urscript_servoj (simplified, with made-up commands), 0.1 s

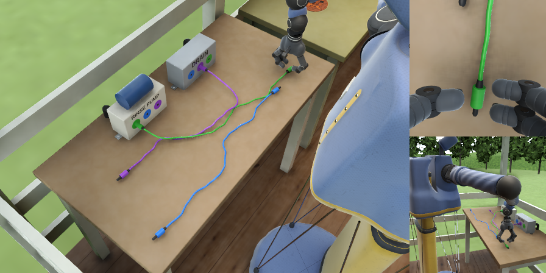R joints 61 92 -88 132 -72 -21 146, 372 -564 41, -2 -8 -100, 95 -30 0, 28, tips 0 -26 158, 15 24 160, -15 25 160. Torso joints 880. Base. Camera 240 773 1274, 22 -55 -81, -93 -37 0
servoj([1.0636, 1.6037, -1.5433, 2.3003, -1.2641, -0.3594, 2.5405])
rq_move(208)
set_thumb([0.000, -0.026, 0.158])
set_index([0.015, 0.024, 0.160])
set_middle([-0.015, 0.025, 0.160])
set_torso([0.880])
set_base([0.000, 0.000, 0.0000])

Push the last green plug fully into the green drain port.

servoj([1.0567, 1.6037, -1.5467, 2.2956, -1.2630, -0.3605, 2.5360])
rq_move(207)
set_thumb([0.000, -0.027, 0.158])
set_index([0.015, 0.025, 0.160])
